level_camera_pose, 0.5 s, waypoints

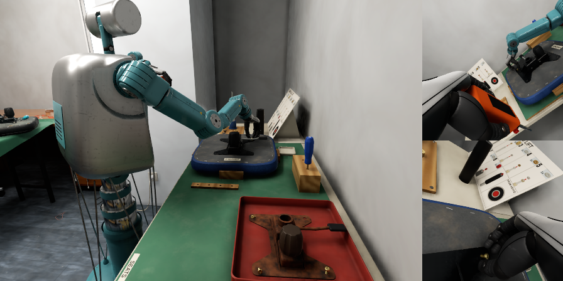R 194 399 1219, 0 100 0, 83 0 56, 21, tips 15 29 125, 24 65 125, 6 65 125. L -274 145 1387, 21 98 -2, -97 21 9, 36, tips 16 -22 124, 21 -73 126, 5 -74 126. Base. Camera 492, -2 32 95, 100 5 0
R548600555500600500583500556021t500500500i500500500m500500500 L431536597521598498403521509036t500500500i500500500m500500500 B500500500

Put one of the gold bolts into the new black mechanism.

R549600554500600500583500556009t500507500i500496500m500494500 L431536597521598498403521509021t503470490i499522494m500507498
